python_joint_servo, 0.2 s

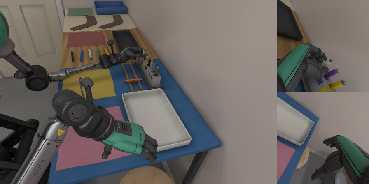R joints 41 39 -20 122 34 -99 35, 516 -210 930, 0 0 -100, 100 0 0, 96, tips 15 -12 123, 21 106 124, 4 106 125, -13 107 122, -28 104 102. L joints 24 9 15 82 -37 -14 130, 685 427 870, 98 -21 -5, -21 -98 0, 19, tips 15 -30 124, 24 -63 126, 7 -64 125, -10 -40 61, -22 -40 56. Torso joints 206. Base. Camera 478 -461 1349, 16 75 -64, 98 -17 5
right.servo_j([0.721, 0.685, -0.350, 2.134, 0.602, -1.724, 0.606])
right.gripper.move(0.096)
right.move_thumb(0.015, -0.012, 0.123)
right.move_index(0.021, 0.106, 0.124)
right.move_middle(0.004, 0.106, 0.125)
right.move_ring(-0.013, 0.107, 0.122)
right.move_little(-0.028, 0.104, 0.102)
left.servo_j([0.416, 0.158, 0.255, 1.432, -0.652, -0.238, 2.275])
left.gripper.move(0.019)
left.move_thumb(0.015, -0.030, 0.124)
left.move_index(0.024, -0.063, 0.126)
left.move_middle(0.007, -0.064, 0.125)
left.move_ring(-0.010, -0.040, 0.061)
left.move_little(-0.022, -0.040, 0.056)
torso.move(0.206)
base.move(0.000, 0.000, 0.000)

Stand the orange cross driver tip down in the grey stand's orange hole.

right.servo_j([0.721, 0.685, -0.350, 2.135, 0.602, -1.725, 0.607])
left.servo_j([0.397, 0.196, 0.223, 1.465, -0.607, -0.293, 2.266])
left.move_middle(0.007, -0.064, 0.126)
left.move_ring(-0.010, -0.039, 0.063)
left.move_little(-0.022, -0.040, 0.057)
